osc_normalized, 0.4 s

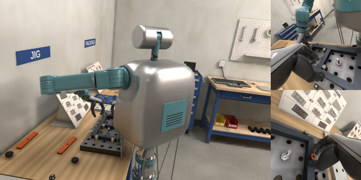R 419 -48 77, 0 -1 -100, 96 27 0, 29, tips 15 24 124, 24 68 125, 6 69 126. L 335 150 151, -25 -7 -96, -17 99 -3, 39, tips 15 -20 124, 24 -74 125, 7 -74 125. Base. Camera -749 749 733, 74 -60 -30, -61 -79 10

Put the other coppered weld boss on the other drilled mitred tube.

[0.000, -0.003, 0.117, 0.000, 0.000, 0.000, 0.36, 0.000, 0.000, 0.000, 0.000, 0.000, 0.000, 0.000, 0.000, 0.000, 0.022, 0.111, 0.002, 0.013, -0.047, 0.034, 0.18, 0.000, 0.000, 0.000, 0.000, 0.000, 0.000, 0.000, 0.000, 0.000, 0.000, 0.000, 0.000]
